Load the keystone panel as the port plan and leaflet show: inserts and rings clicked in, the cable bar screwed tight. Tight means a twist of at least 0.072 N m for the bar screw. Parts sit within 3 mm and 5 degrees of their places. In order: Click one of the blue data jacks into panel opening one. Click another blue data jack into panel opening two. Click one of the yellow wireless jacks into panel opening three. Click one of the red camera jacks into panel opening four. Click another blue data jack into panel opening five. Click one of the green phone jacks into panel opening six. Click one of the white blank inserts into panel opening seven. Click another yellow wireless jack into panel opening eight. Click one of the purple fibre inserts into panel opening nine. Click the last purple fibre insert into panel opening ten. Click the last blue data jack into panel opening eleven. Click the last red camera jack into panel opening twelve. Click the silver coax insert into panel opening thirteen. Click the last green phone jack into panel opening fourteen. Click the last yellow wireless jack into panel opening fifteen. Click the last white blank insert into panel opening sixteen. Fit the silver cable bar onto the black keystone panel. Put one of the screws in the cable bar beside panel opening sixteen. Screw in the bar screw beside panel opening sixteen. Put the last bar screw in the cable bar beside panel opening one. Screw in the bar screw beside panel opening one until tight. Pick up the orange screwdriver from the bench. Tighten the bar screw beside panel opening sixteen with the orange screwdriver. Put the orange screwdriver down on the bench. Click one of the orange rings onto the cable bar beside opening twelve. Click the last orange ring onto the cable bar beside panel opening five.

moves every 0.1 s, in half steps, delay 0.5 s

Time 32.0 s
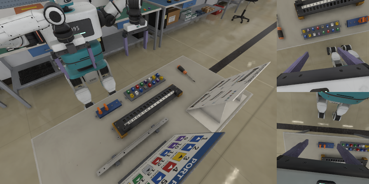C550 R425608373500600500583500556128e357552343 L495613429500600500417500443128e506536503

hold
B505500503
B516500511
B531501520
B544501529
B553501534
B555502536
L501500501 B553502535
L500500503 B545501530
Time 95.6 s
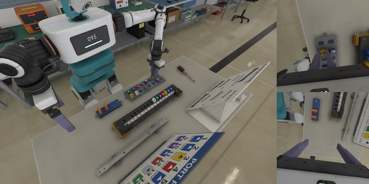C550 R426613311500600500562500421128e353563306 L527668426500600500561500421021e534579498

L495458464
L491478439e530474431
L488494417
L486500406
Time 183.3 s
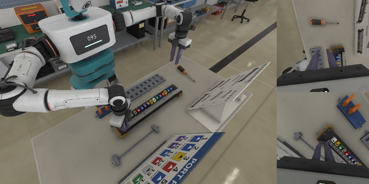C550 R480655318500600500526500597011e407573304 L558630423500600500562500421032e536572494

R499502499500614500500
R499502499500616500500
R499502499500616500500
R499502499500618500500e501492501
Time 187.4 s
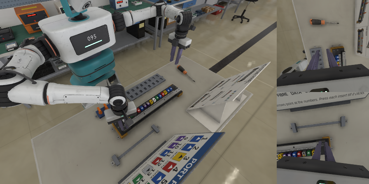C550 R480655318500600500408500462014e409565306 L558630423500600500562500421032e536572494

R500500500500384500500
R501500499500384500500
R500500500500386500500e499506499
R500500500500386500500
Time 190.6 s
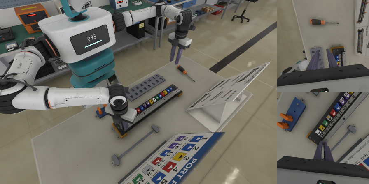C550 R480655318500600500588500453008e408571305 L557630423500600500562500421032e536572494

R503500500499616499500e503488503
R503500500499616499500
R501500499500616500500
R501500499500616500500e504486504
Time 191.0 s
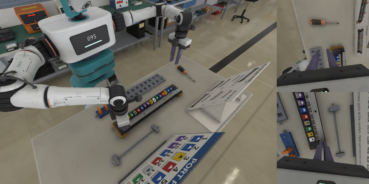C550 R480655318499600500519500402008e409569305 L557630423500600500562500421032e536572494

R501500499499616499500
R501500499499616499500
R501500499500616500500
R501500499500616500500e505484506
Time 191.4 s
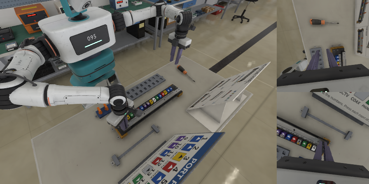C550 R480655318500600500445500416008e409567306 L557630423500600500562500421032e536572494

R501500499500616500500
R501500499500608500510
R500500500500566500506
R500500500500522500500
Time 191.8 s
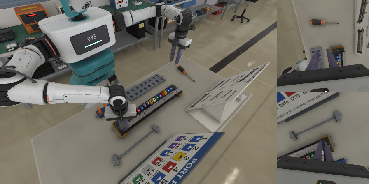C550 R480655319500600500400500501008e409564307 L558630423500600500562500421032e536572494

hold
hold
hold
R499500499500492500500
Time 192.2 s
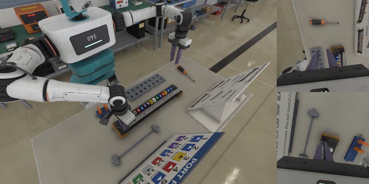C550 R480655318500600500427500569008e410561308 L558630423500600500562500421032e536572494

R499500499500452500500
R500500500500408500500
R500500500500388500500
R500500500500384500500e497508497
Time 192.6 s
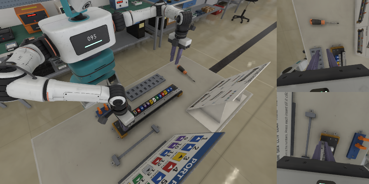C550 R480655318500600500434500575014e410561308 L558630423500600500562500421032e536572494

R500500500500384500500
R500500500499384499500
R500502500499384499500
R500500500500384500500
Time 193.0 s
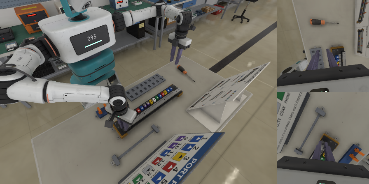C550 R480655318500600501407500537014e410562307 L558630423500600500562500421032e536572494

R500500500500384500500
R500500500500384500500e499506499
R499500501500384500500
R500500500500384500500
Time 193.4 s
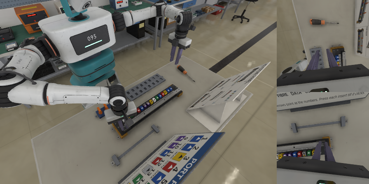C550 R480655318500600500412500452014e409565306 L558630423500600500562500421032e536572494

R500502500500384500500
R500500500500384500500e496504498
R500500500500384500500
R500500500500384500500
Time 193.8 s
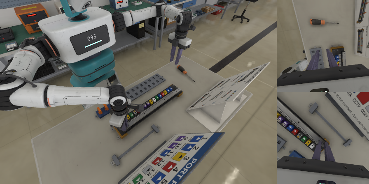C550 R480655318500600500482500402014e409568306 L558630423500600500562500421032e536572494

R500500500500384500500
R500500500500384500500
R500500500500384500500e500500500
R500500500500386500500
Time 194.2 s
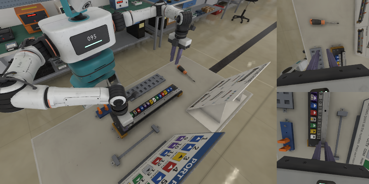C550 R480655318500600500564500424014e408569305 L558630423500600500562500421032e536572494

R501500501500384500500
R500502500500384500500
R499500499500384500500
R500500500500392500486
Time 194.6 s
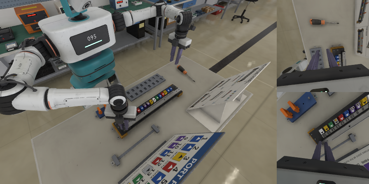C550 R480655318500600500600500501014e408572305 L558630423500600500562500421032e536572494

R500500500500434500500
R500500500500478500500
hold
hold
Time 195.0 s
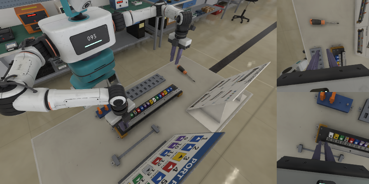C550 R480655318500600500563500578014e408573304 L558630423500600500562500421032e536572494

hold
R500500500500548500500e501490501
R500500500500598500500
R500500500500614500500
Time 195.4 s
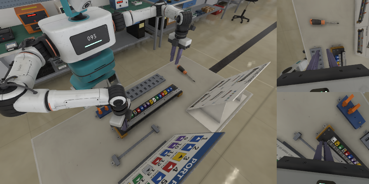C550 R480655318500600500526500596008e407574304 L558630423500600500562500421032e536572494

R500500500500616500500
R500500500500616500500
R500500500500616500500e501492501
R500500500500616500500
R500500500500616500500
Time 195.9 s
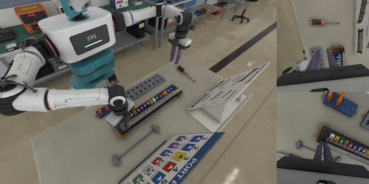C550 R480655318500600500568500574008e408572304 L558630423500600500562500421032e536572494

R500500500500616500500e505488503
R500500500500616500500
R501500501500616500500
R500500500500616500500
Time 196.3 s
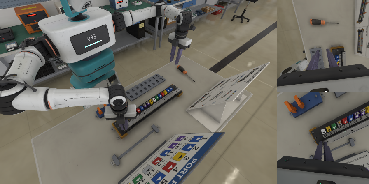C550 R480655318500600500600500506008e408571305 L558630423500600500562500421032e536572494

R500500500500616500500
R500500500500616500500e500484503
R500500500500616500500
R501500499500616500500
